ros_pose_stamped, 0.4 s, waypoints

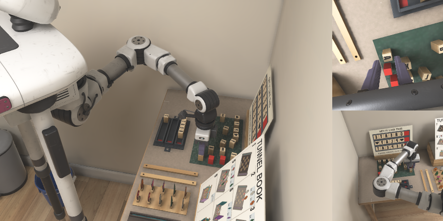R 597 -260 63, 0 0 -100, 80 60 0, 29. Base. Camera -41 -838 966, 48 59 -65, 78 -63 0
pose: {position: {x: 0.5969, y: -0.2603, z: 0.0625}, orientation: {x: 0.446, y: 0.895, z: -0.001, w: 0.000}}
gripper: {position: 0.0290}
base: {forward: 0.0000, left: 0.0000, turn_left: 0.000}

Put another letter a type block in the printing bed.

pose: {position: {x: 0.5962, y: -0.2598, z: 0.0353}, orientation: {x: 0.442, y: 0.897, z: -0.001, w: 0.000}}
base: {forward: -0.0002, left: -0.0001, turn_left: 0.000}
